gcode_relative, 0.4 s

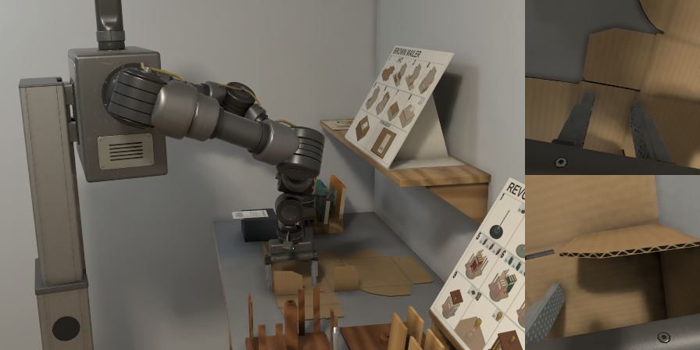R 465 -41 13, 2 -1 -100, -98 20 -2, 109. L 595 157 39, 7 -13 -99, -21 -97 11, 39. Base. Camera -111 -1597 711, 30 93 -23, 95 -31 -3

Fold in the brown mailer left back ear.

T1 G91 G1 X0.0 Y0.0 Z0.0 A0.0 B0.0 C0.0 S108.3
T2 G91 G1 X34.5 Y7.2 Z-11.1 A0.0 B-2.0 C0.6 S39.2
